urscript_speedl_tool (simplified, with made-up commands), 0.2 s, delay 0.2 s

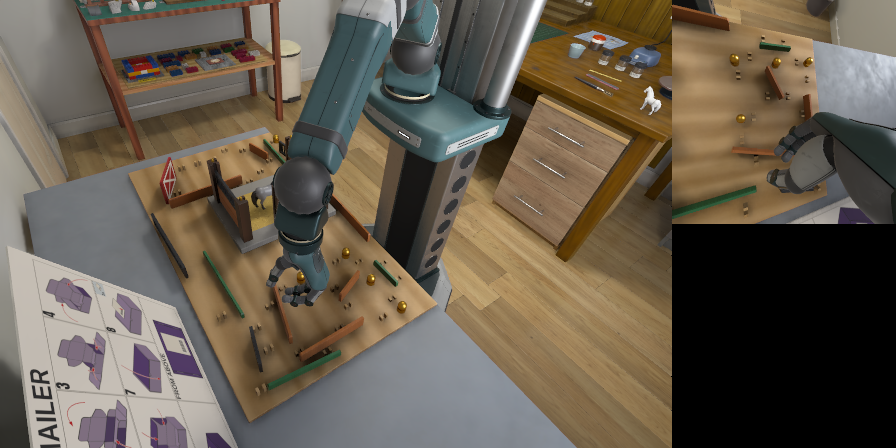R -62 563 404, -61 79 7, 76 61 -23, 21, tips 14 29 125, 23 65 125, 7 65 125. Base. Camera 653, 4 70 71, 100 -6 0

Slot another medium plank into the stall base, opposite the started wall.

speedl(in_tool([0.003, -0.021, 0.006, -0.10, 0.39, 1.26]), a=5)
rq_move(198)
set_thumb([0.000, 0.000, 0.000])
set_index([0.000, 0.000, 0.000])
set_middle([0.000, 0.000, 0.000])
set_base([0.000, 0.000, 0.00])
